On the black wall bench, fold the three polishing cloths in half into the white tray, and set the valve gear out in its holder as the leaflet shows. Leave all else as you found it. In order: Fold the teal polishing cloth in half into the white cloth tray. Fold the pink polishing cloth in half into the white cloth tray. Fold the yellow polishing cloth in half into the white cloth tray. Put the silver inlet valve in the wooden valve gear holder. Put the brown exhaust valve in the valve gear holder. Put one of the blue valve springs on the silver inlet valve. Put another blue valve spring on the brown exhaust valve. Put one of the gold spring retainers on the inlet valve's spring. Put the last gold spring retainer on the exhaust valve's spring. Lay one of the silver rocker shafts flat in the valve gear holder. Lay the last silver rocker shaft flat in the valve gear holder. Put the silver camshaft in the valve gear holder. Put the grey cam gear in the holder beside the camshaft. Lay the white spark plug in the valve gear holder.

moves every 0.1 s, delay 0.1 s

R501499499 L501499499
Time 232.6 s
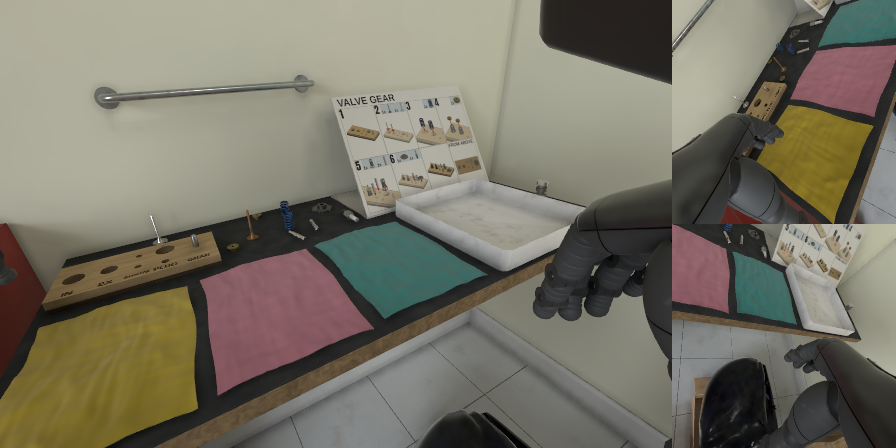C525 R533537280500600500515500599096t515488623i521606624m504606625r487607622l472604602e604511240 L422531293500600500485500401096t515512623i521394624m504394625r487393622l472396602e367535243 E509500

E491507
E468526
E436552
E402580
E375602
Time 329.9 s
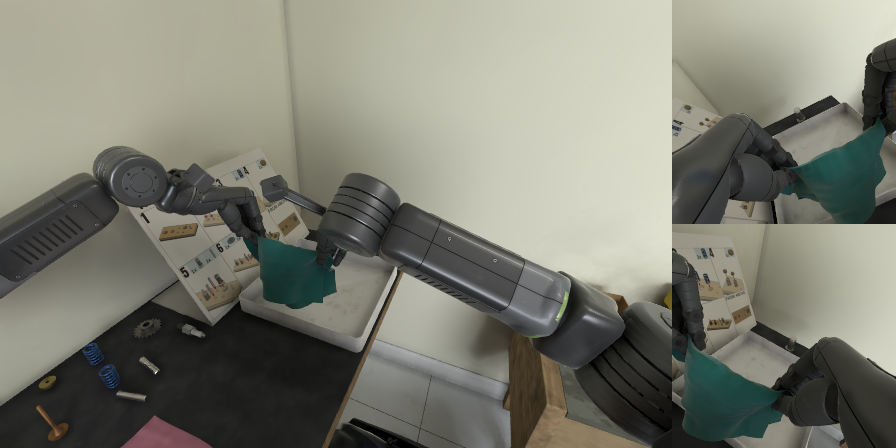C529 R492575363469592526526482595000t514541625i522550626m503549626r487547621l472586610e570562295 L462572373533594507459520411000t516457624i522448626m503452626r487453622l473451610e387557292 E509520

R504495504501508495500 L502503508500495498500
R503495503501506496500 L502502505500496498500
L501500502
L501499500
hold
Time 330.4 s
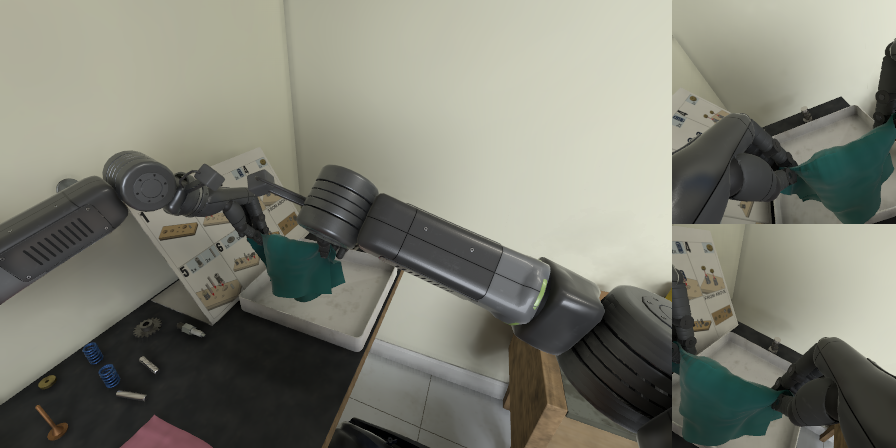C529 R494573365478593529534479592000t514541625i522550626m503549625r487547621l472586610e565558296 L462573376536593508466521408000t516457624i522448626m503452626r487453622l473451610e388556293 E509520

hold
hold
hold
R502500499
hold
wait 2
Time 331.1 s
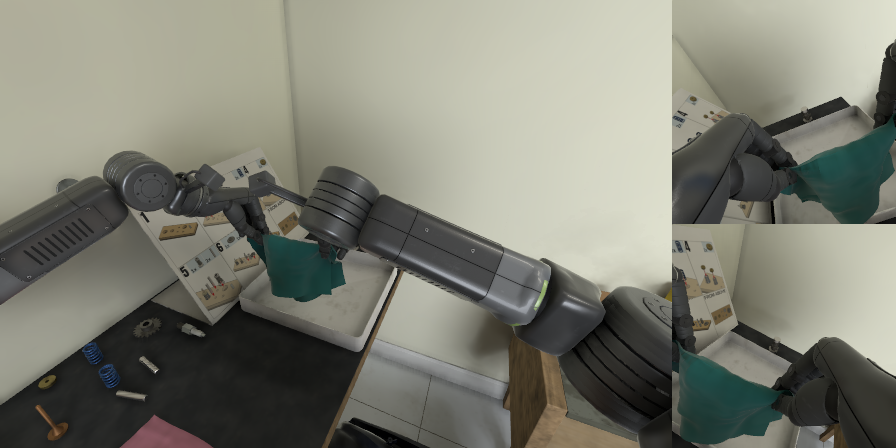C529 R494574365478593529534479592000t514541625i522550626m503549625r487547621l472586610e565558295 L462573376536593508466521408000t516457624i522448626m503452626r487453622l473451610e388557293 E509520

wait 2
R502499501 L502499502501501502500
R503500504 L504499505502502503500
R506500508501499499500e501497500 L506500509503504504500
R507501511501498499500 L507501512504505505500
R508500512501498499500 L508501514505506506500
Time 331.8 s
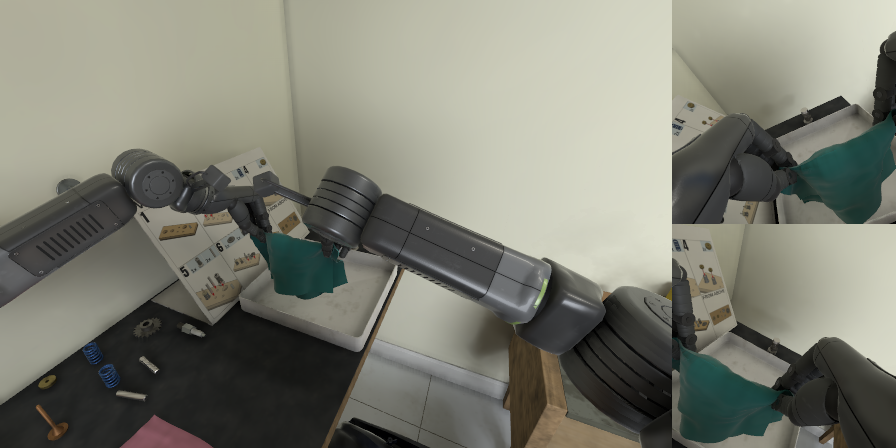C529 R495574367479593530533478592000t514541625i522550626m503549625r487547621l472586610e565558295 L463574379532594509461522410000t516457624i522448626m503452626r487453622l473451610e390556295 E509520

R507501511501498499500 L508500514505506506500
R508501511501498499500 L508500514505506506500
R507501512501498499500 L508500513505506506500
R508501512501498499500 L508501513506506507500
R507500511501498499500 L508501513506506507500
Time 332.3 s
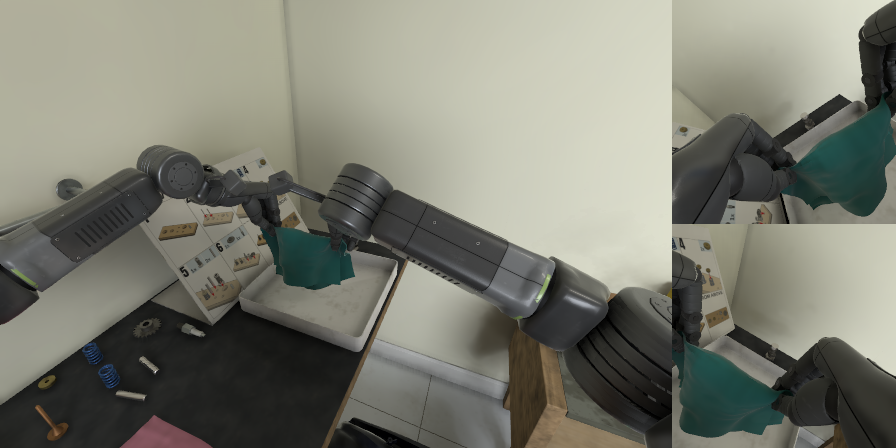C529 R498575374479593530529477593000t514541625i522550626m503549626r487547621l472586610e566558295 L467575387524596514450524417000t516457624i522448626m503452626r487453622l473451610e397556300 E509520

R508501511501498499500 L508501514505506506500
R508501512501498499500 L508500514505506506500
R508501512501498499500 L508500513505506506500
R508500512501498499500 L507501513505506506500
R507501512501498499500 L507502513505506506500
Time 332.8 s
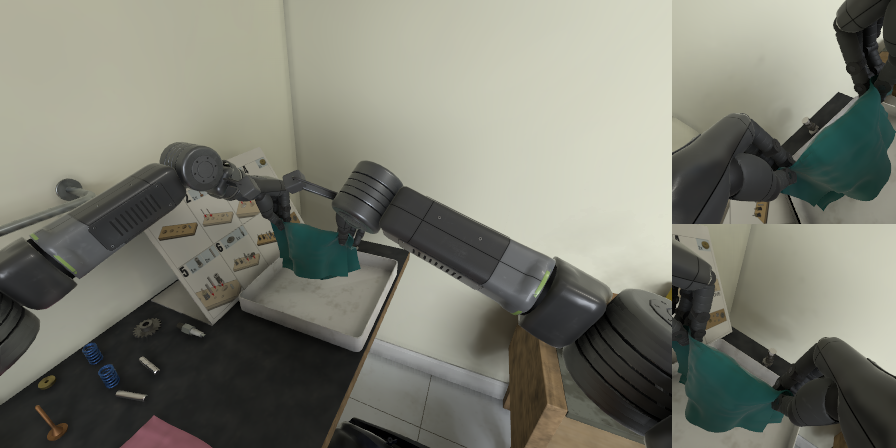C529 R502576380480593530525475594000t514541625i522550626m503549626r487547621l472586610e567559295 L470576394515597520439525425000t515457624i522448626m503452626r487453622l473451610e405556304 E509520

R507502512501498499500 L508502514505505506500
R508503513501499499500 L508503515505504504500
R509503514502499499500e497498500 L508504515505503503500
R509504514503499498500 L507506515504502502500
R509505515503500498500 L508506515504501501500
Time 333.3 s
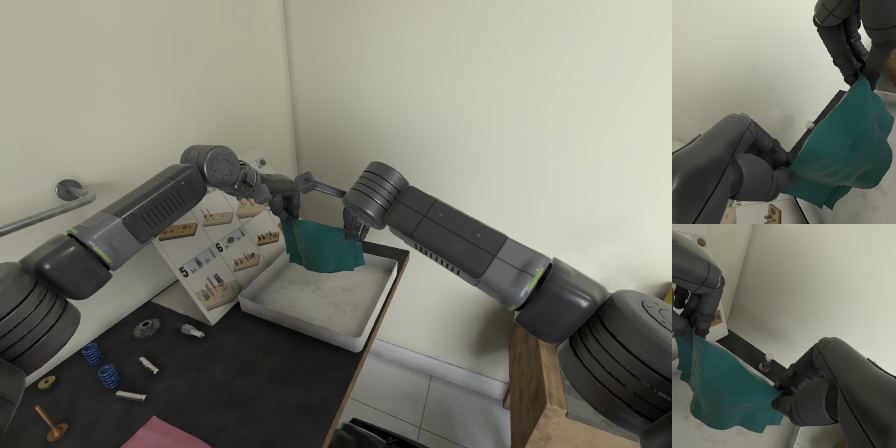C529 R505579387481593531522473594000t514541625i522550626m503549626r487547621l472586610e565559295 L473579402510596527432526432000t515457624i522448626m503452626r487453622l473451610e413556308 E509520

R509507515503500499500 L508507516504501500500
R510508516503500499500 L508507517504500499500
R510507516504500499500 L509507517503500499500
R510508516504500498500 L509508516503500499500
R510507516504500498500 L509507516504500499500
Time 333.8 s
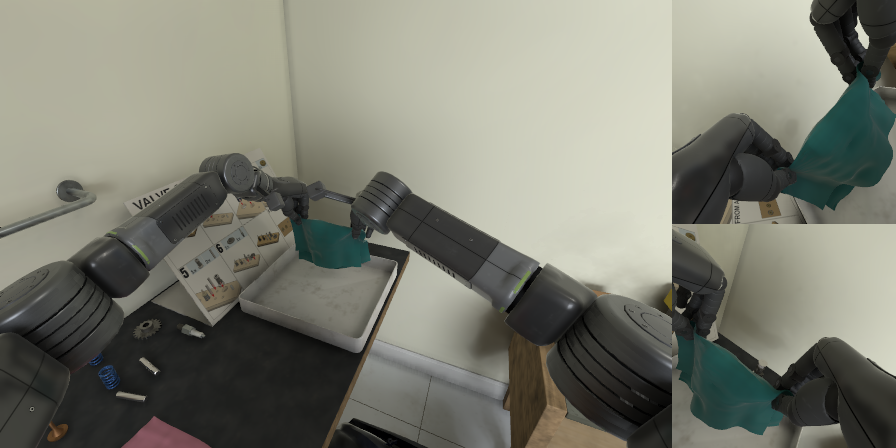C529 R509583396483592536521468592000t514541625i522550626m503549626r487547621l472586610e563561295 L478583411511594532431530434000t515457624i522448626m503452626r487453622l473451610e423558311 E509520

R510507516504500499500 L508507515504500498500
R509506513503501499500 L507505513504500499500
R507504509 L505504509
R504501504502500499500 L503501504
L501499500501500500500
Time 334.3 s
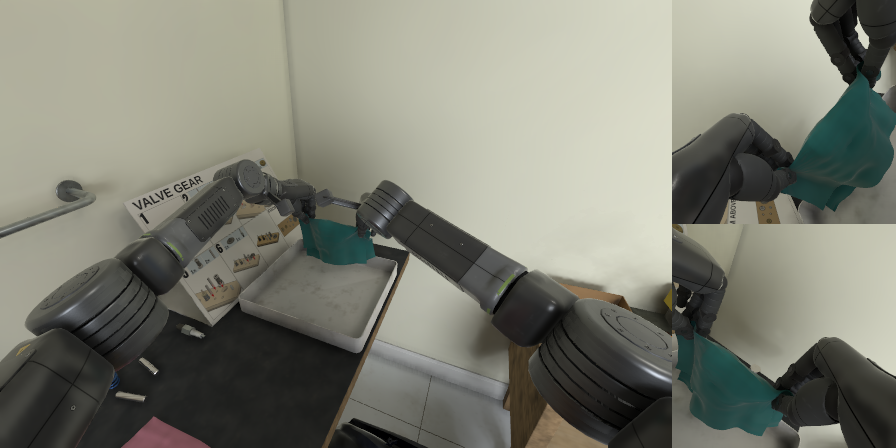C529 R513586403486591539520464591000t514541625i522550626m503549626r487547621l472586610e559562296 L481586419513592536432535436000t515457624i522448626m503452626r487453622l473451610e434559313 E509520

hold
hold
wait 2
R502501498 L500502496
R502505498 L500505496500500500500
R501509497499500501500 L500510495
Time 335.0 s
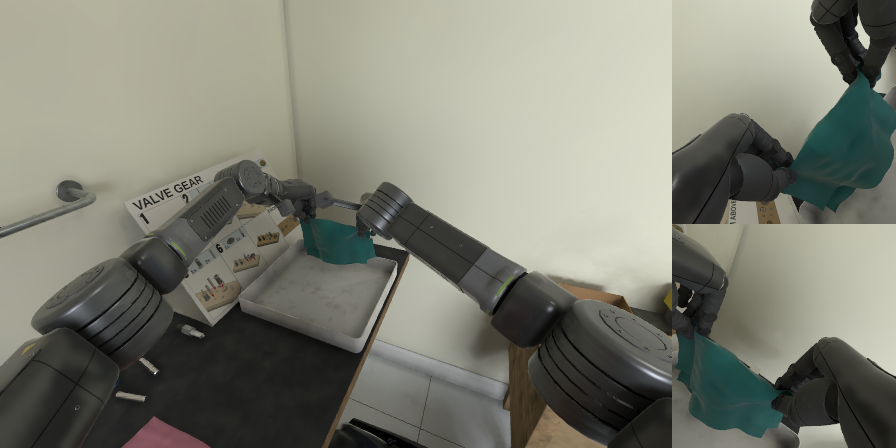C529 R513587404486590540520463591000t514541625i522550626m503549626r487547621l472586610e559563296 L481586419514592536432535436000t515457624i522448626m503452626r487453622l473451610e435559313 E509520

R501512497 L500513495499500499500
R500513496 L500515493
R499513494 L500513492
R498512492 L498512490e485508499
R497512490e506507499 L497511489
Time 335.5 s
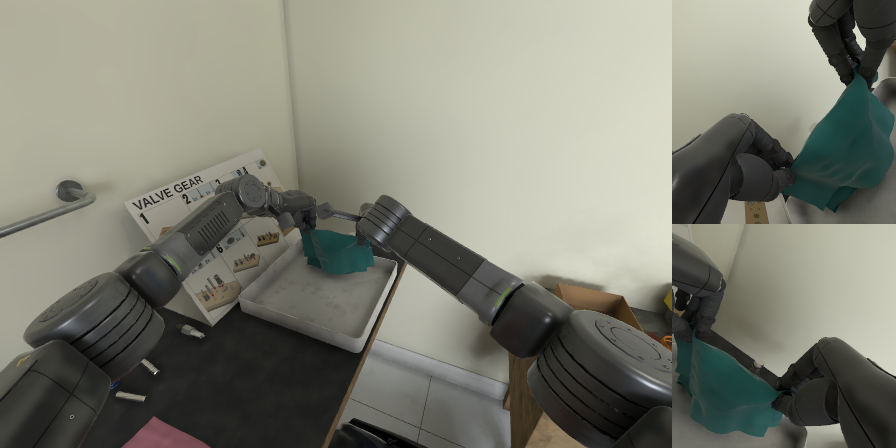C529 R512593403485591539520464591000t514541625i522550626m503549626r487547621l472586610e560566295 L481593417514592535432535435000t515457624i522448626m503452626r487453622l473451610e431564312 E509520

R497511489e506506499 L496512488
R497510489 L497511488
R497511488 L496510488
R496510488 L496510488
R495509487501500500500 L495509487501501500500
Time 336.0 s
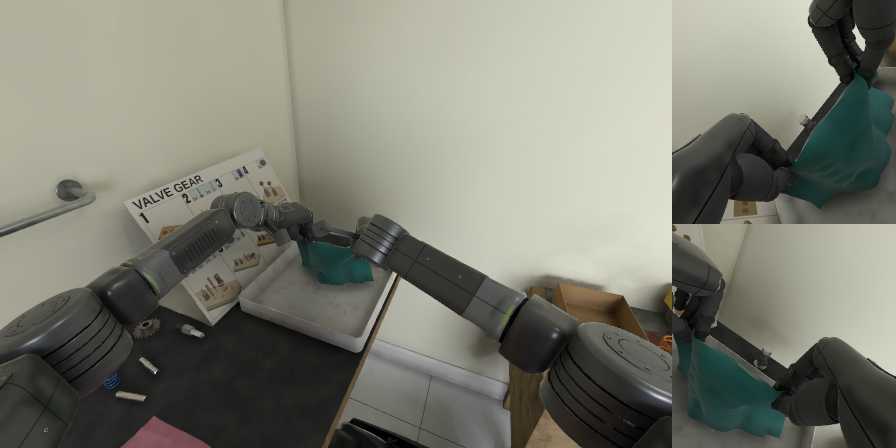C529 R510599398485591540520464591000t514541625i522550626m503549626r487547621l472586610e563570295 L479599412514592536432535435000t515457624i522448626m503452626r487453622l473451610e422568310 E509520

R495508487 L495508487
R496509486501500500500 L495508486501500499500
R496508487501500500500 L496508486
R495508486 L495508486501500499500
R495509486501500499500 L495509486
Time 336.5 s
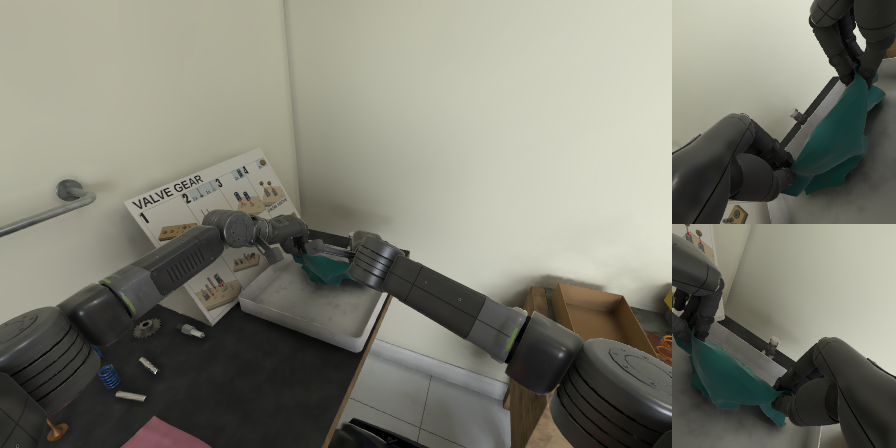C529 R508604392486590541520462590000t514541625i522550626m503549626r487547621l472586610e566574293 L476604407515592537433537436000t515457624i522448626m503452626r487453622l473451610e413571307 E509520

R495508487 L495508487501500500500
R496508487501500500500e503505498 L495508487501500500500
R496508487501500500500e503505498 L496508486
R496509486e502506498 L495508486501500500500
R495509486501500499500e501508498 L495509486501500500500
